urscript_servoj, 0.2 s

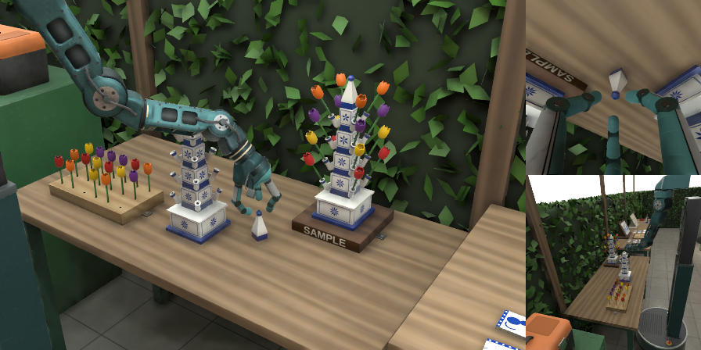R joints 34 17 56 -33 -39 -106, 461 -273 100, 28 4 -96, -12 99 0, 43, tips 0 -29 152, 26 15 153, -26 15 152. Torso joints 834. Base. Camera -561 -1070 836, 71 54 -45, 60 -80 -1
servoj([0.6006, 0.2980, 0.9748, -0.5676, -0.6814, -1.8532])
rq_move(181)
set_thumb([0.000, -0.029, 0.152])
set_index([0.026, 0.015, 0.153])
set_middle([-0.026, 0.015, 0.152])
set_torso([0.834])
set_base([0.000, 0.000, 0.0000])

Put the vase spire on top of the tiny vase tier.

servoj([0.5974, 0.3297, 0.8716, -0.6238, -0.6306, -1.7874])
rq_move(185)
set_thumb([0.000, -0.028, 0.152])
set_index([0.025, 0.014, 0.153])
set_middle([-0.025, 0.014, 0.153])
